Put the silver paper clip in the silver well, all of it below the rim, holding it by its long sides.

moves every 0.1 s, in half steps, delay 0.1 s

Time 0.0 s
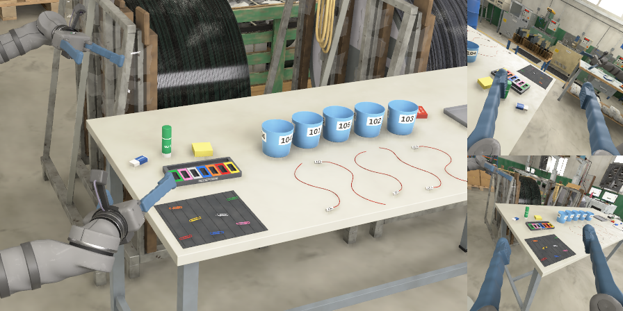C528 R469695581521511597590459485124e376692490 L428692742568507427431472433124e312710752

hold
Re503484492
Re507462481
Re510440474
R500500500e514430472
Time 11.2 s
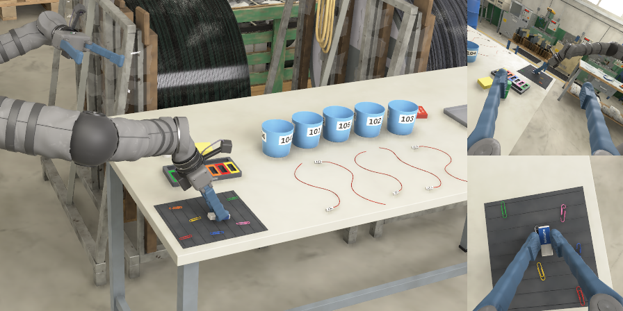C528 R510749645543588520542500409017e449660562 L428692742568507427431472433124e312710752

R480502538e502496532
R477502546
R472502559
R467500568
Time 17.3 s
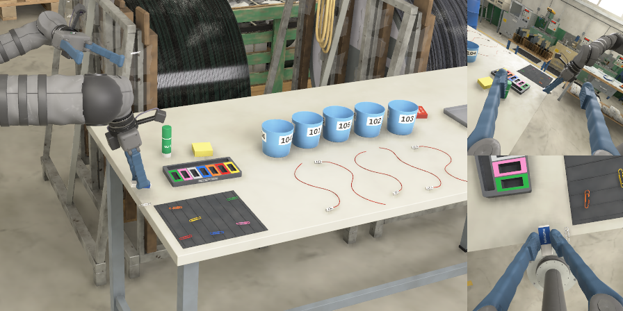C528 R460744672525596513543501410017e449650584 L428692742568507427431472433124e312710752

R473502644515458480500
R478504644515460480500
R483504640515460480500
R486506634514462483500
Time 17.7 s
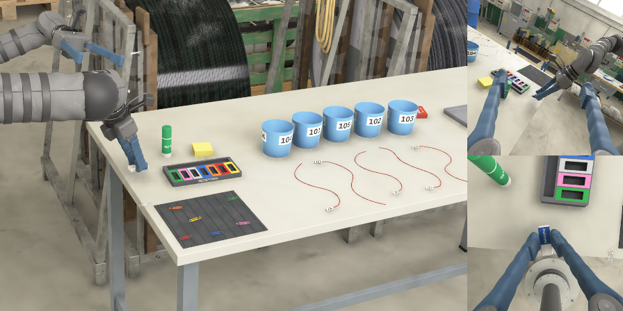C528 R456744694530592525562501422017e445655598 L428692742568507427431472433124e312710752

R489514606511470486500
R493522576508478490500
R495532542
R498534521505494496514
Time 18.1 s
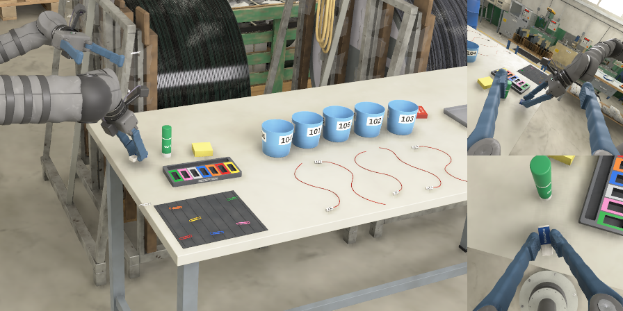C528 R455746711532588535574500433017e440661609 L428692742568507427431472433124e312710752

R501528506
hold
hold
hold
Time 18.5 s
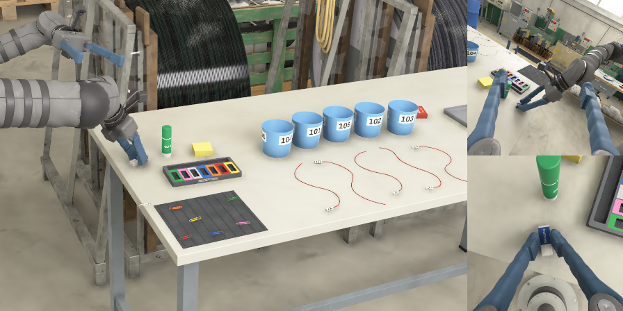C528 R455750712532587537575500434023e439665610 L428692742568507427431472433124e312710752

hold
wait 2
R500480500
R499464494502502499500
R504456465507506492500
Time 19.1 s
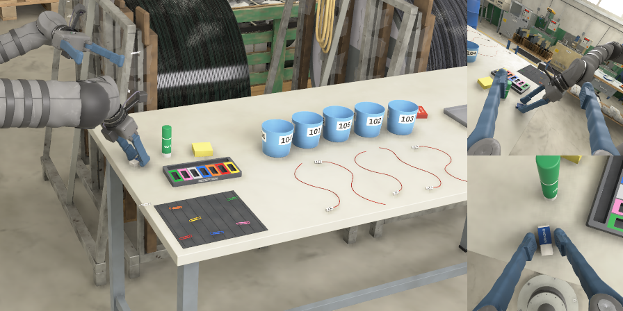C528 R455749712533587537575500434031e439665610 L428692742568507427431472433124e312710752

R505462429512512483500
R509478395519518474500
R510490377523522470500
R508500369524524467500
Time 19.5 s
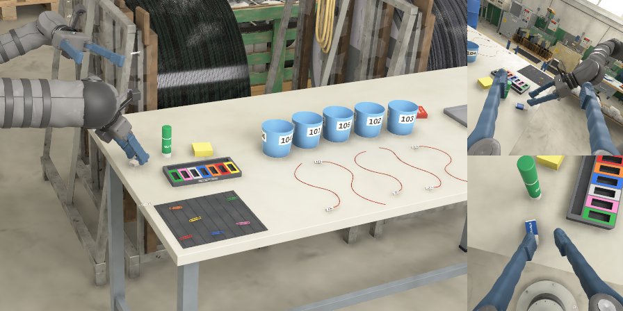C528 R456744701543581540570497429031e443660601 L428692742568507427431472433124e312710752

R508502364526524466500
R508502364526524466500
R508502362528524465500
R508504364526524466500
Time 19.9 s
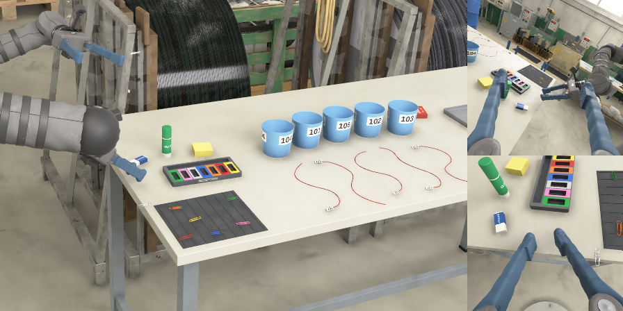C528 R457744679562565544560496420031e447666583 L428692742568507427431472433124e312710752

R509506371526524466490
R509520395524524467500
R510534425522522470500e466590454
R510546458519518474500
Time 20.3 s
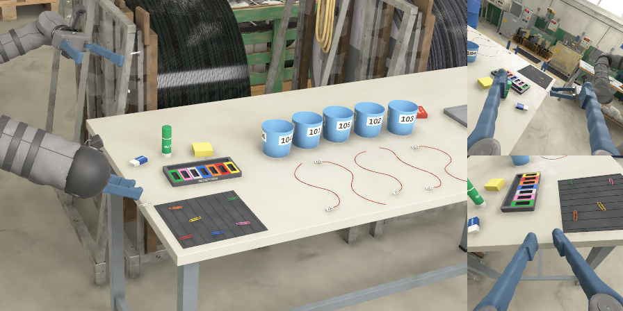C528 R458745660577547543549498413021e444679566 L428692742568507427431472433124e312710752

R510548482514514478500
R506536495
R502522499
R502508499
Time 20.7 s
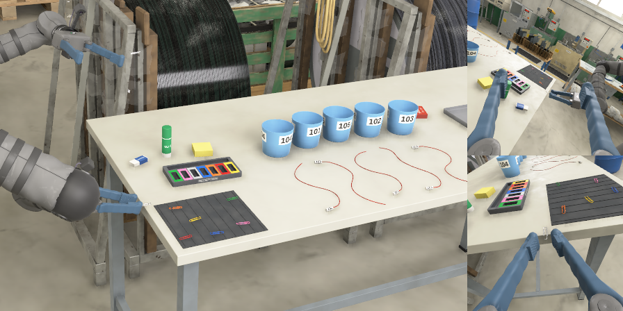C528 R459752657585535540543500410021e439691565 L428692742568507427431472433124e312710752

hold
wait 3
R506500504500500500493
R514500507
R520498511
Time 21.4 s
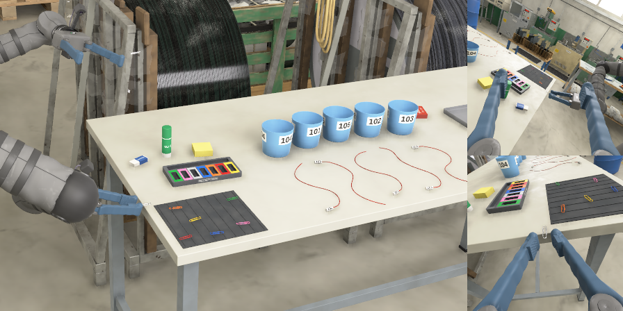C528 R459753657585534540542500409021e439692565 L428692742568507427431472433124e312710752

R520498511
hold
R506500504
hold
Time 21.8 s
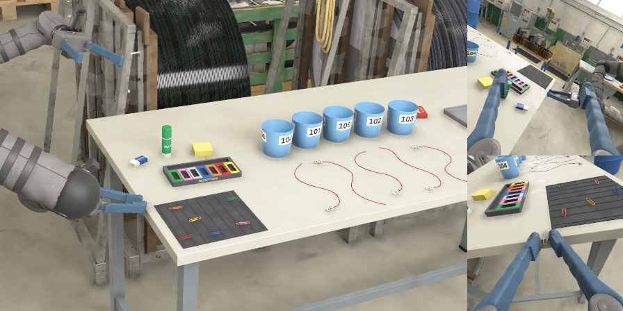C528 R462753658585534540542500409014e439691566 L428692742568507427431472433124e312710752

R503500503500500500493
hold
hold
hold
R503502501500500500497
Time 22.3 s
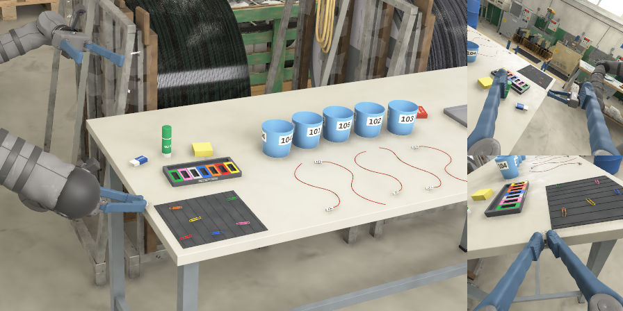C528 R462752658585534539542500409006e439691566 L428692742568507427431472433124e312710752

hold
hold
hold
R503482501
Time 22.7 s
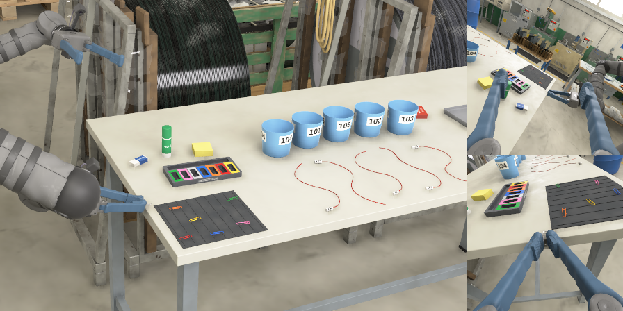C528 R463752658585534539542500409005e439691566 L428692742568507427431472433124e312710752

R504464505500498500500
R510452513494488501500e526444499
R515454524487478500500e536414508
R524466533480468500500e542392514
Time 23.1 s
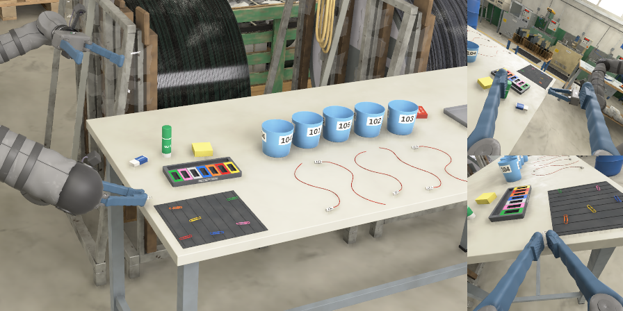C528 R463747659584535541545499411005e441688566 L428692742568507427431472433124e312710752

R528480538476462500500e535396510
R529488540474458501500e528406503
R532494541472458502500e521418497
R530494541472458502500e515424495
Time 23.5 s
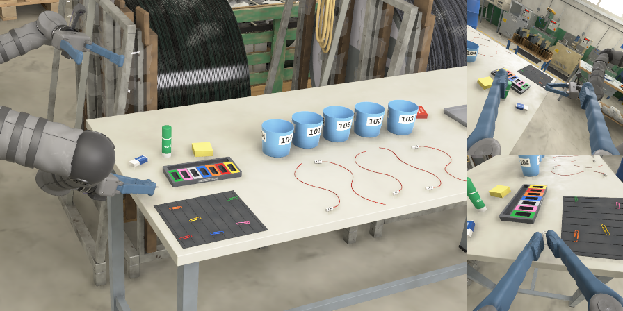C528 R468744665575541553562488422005e447672567 L428692742568507427431472433124e312710752

R530494541472456502500e512428497
R530494541472456502500e511432499
R530494541472456502500e507434506
R529494540473456504500e507434515
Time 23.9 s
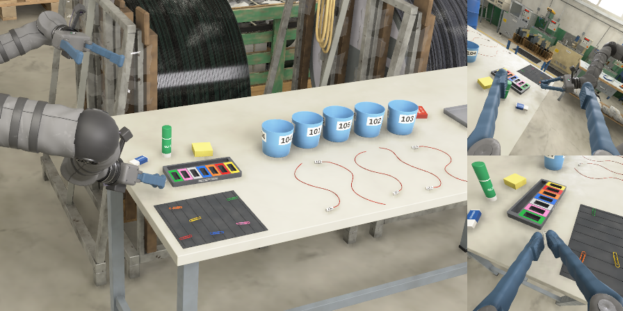C528 R473743672561550561578477441005e449661567 L428692742568507427431472433124e312710752

R529494540475456503500
R529494540475458503500
R529494540474458501500
R529494540472458502500
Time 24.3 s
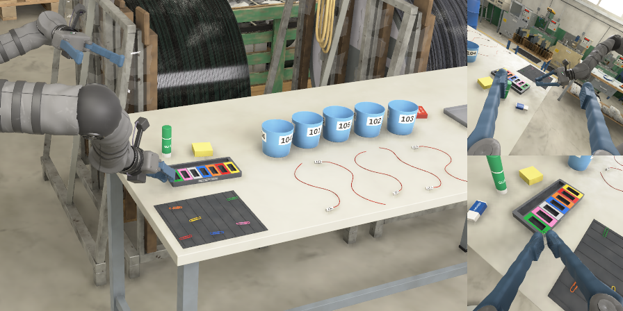C528 R478743678545560566589471465005e450650571 L428692742568507427431472433124e312710752

R531494539472458502500
R531494539472458502500
R529494540472458502500
R529492540474456501500
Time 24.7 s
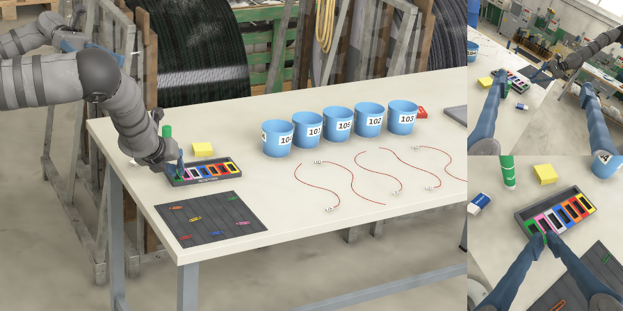C528 R483742684529570565595469491005e448638584 L428692742568507427431472433124e312710752

R529492540474456501500e476488581
R530494537472458502500e481514568
R528496533472458502500e484536562
R529496531472460502500e484554560
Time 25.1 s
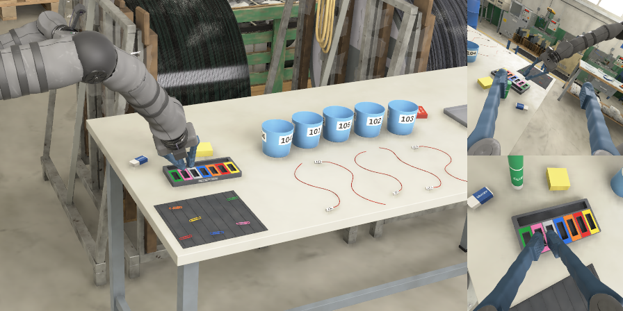C528 R488740691514579560593470519005e444635597 L428692742568507427431472433124e312710752

R526496528474464501500e483564558
R520496519480474500500
hold
hold
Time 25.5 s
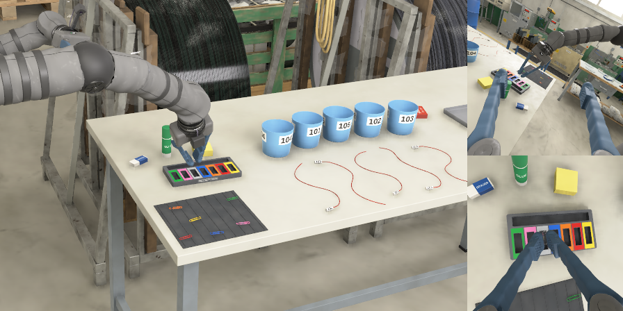C528 R492740695502586550588474540005e442643606 L428692742568507427431472433124e312710752

R501500502500500500500
hold
hold
hold
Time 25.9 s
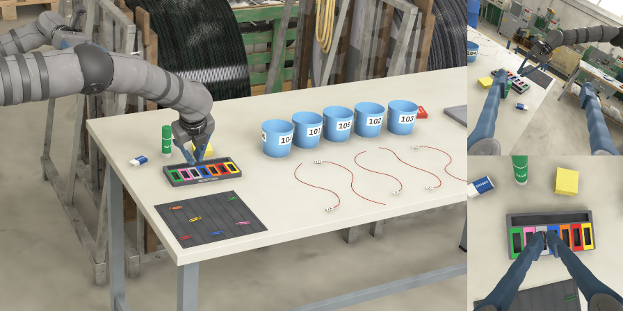C528 R492740696502587550588475541005e441645608 L428692742568507427431472433124e312710752

R501512497
R501522497
R501530497
R502528499e503532497
R500526500e502532495
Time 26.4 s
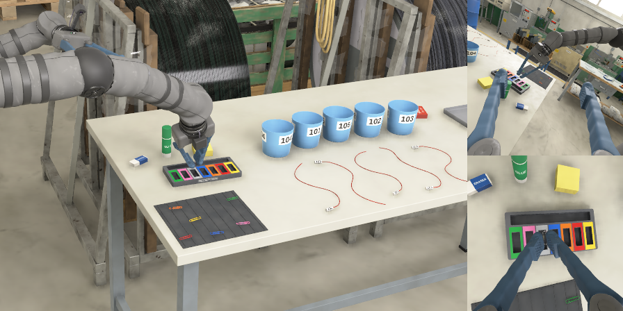C528 R492742695502587550588475541005e441647608 L428692742568507427431472433124e312710752

R502524499
hold
hold
hold
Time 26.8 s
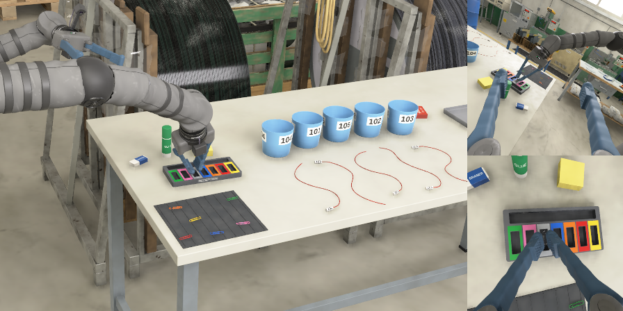C528 R492746695502587550588475541005e441652607 L428692742568507427431472433124e312710752

hold
R500502500500500500510
hold
hold
hold
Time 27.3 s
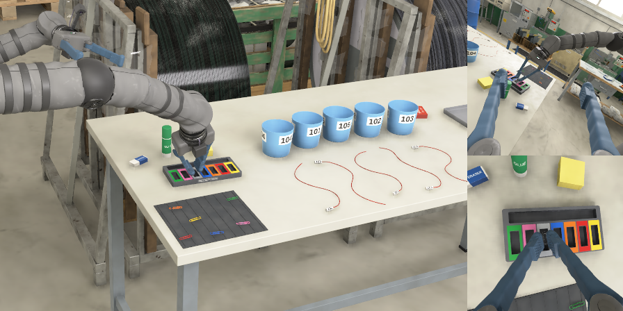C528 R492747695502587550588475541014e441652607 L428692742568507427431472433124e312710752

R500496500
R500482500
R499462498e510474482
R500436491e515456465
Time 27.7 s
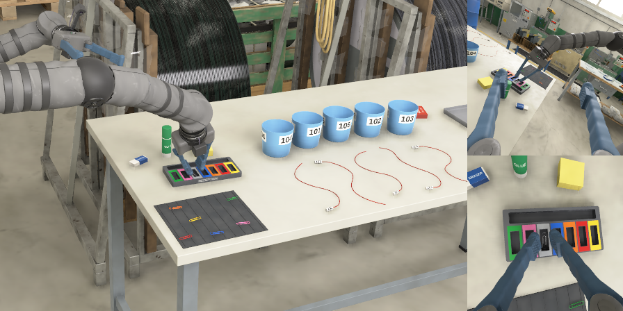C528 R492746695502587550588475541016e442652607 L428692742568507427431472433124e312710752

R500416480e521444449
R500398467e519426436
R499388459
R499396459
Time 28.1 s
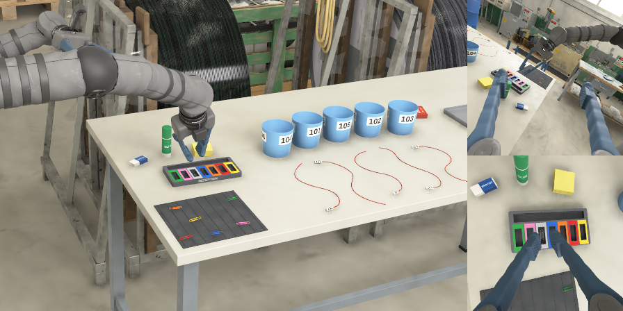C528 R492732692502587550588474540016e444643600 L428692742568507427431472433124e312710752

R498416466
R496448477
hold
hold
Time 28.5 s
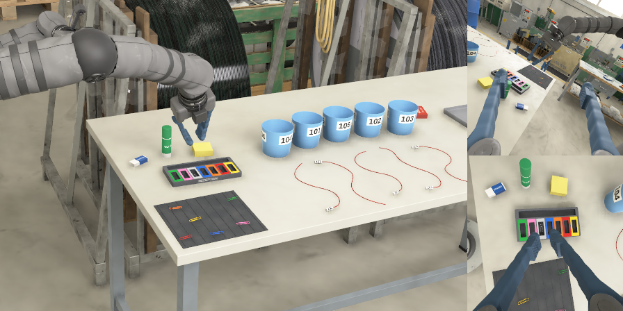C528 R492720687502587550588474540016e445631592 L428692742568507427431472433124e312710752

hold
hold
hold
hold
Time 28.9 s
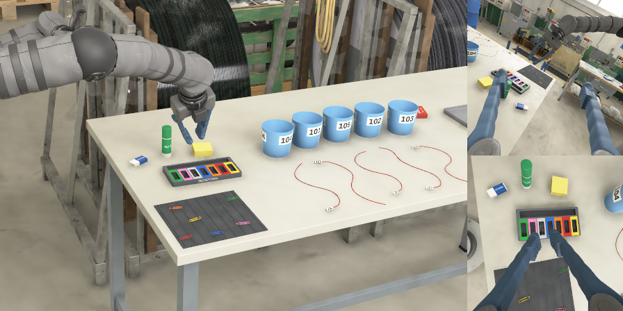C528 R492719686502587550588475541016e445631591 L428692742568507427431472433124e312710752

hold
hold
hold
hold
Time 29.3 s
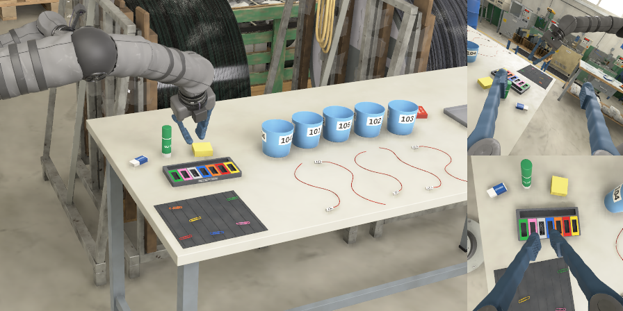C528 R492719686502587550588475541016e445631591 L428692742568507427431472433124e312710752

done
